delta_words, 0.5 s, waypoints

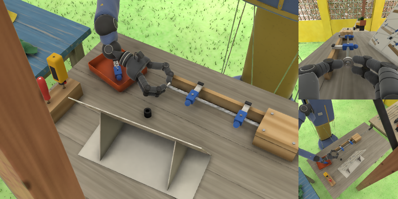R 30 987 904, 81 28 -51, -55 9 -83, 21, tips 0 -24 159, 15 19 160, -15 19 160. Camera 1043, -3 76 65, 100 4 0

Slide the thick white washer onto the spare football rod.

R right 2 near 1t500499499i500500500m500500500
